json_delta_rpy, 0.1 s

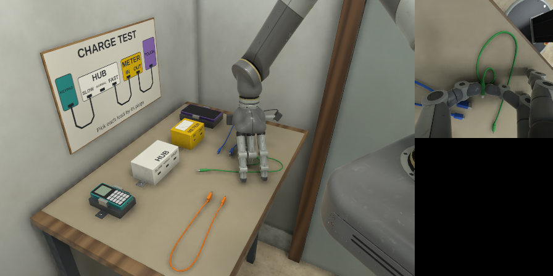R 559 -20 8, -13 6 -99, -90 41 15, 5, tips 0 -17 158, 30 97 176, 0 12 159, -30 97 176. Base. Camera -57 481 591, 73 -42 -54, -51 -86 0

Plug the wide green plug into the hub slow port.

{"arm": {"grip": 0.07, "thumb": {"thumb_x": 0.0, "thumb_y": -0.9, "thumb_z": 0.1}}}
